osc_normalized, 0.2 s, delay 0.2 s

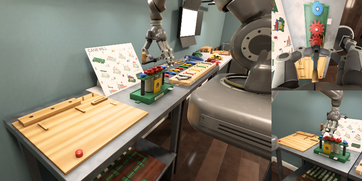R 544 -258 207, -4 5 -100, -100 -7 3, 17, tips 0 -22 157, 30 94 177, 0 18 159, -30 107 171. Base. Camera 25 496 384, 61 -70 -37, -75 -66 0

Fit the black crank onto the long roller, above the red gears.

[0.003, 0.000, -0.035, 0.011, -0.005, -0.001, 0.97, 0.000, 0.000, 0.000, 0.000, 0.000, 0.000, 0.000, 0.000, 0.000, 0.000, 0.000, 0.000, 0.000, 0.000, 0.000]
